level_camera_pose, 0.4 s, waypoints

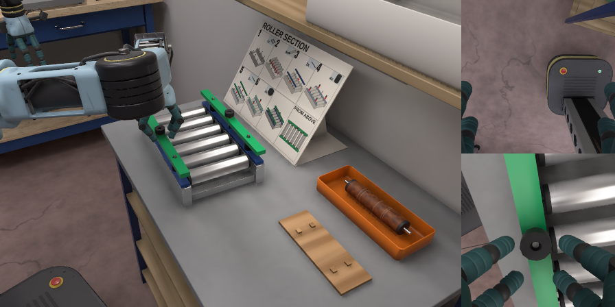R -174 559 856, 0 100 0, 96 0 29, 38, tips 18 -28 131, 19 26 131, -19 22 130, -19 -22 130. L -612 489 1149, 0 100 0, 71 0 -71, 112, tips 19 66 131, 19 -66 131, -19 -66 131, -19 66 131. Base. Camera 1482, 0 59 81, 100 0 0
R456640464500600500596500529038t500500500i500500500m500500500r500500500 L347622537500600500571500429112t500500500i500500500m500500500r500500500 B500500500

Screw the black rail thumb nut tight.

R460640468500600500513500599035t500502500m500503501r500497500
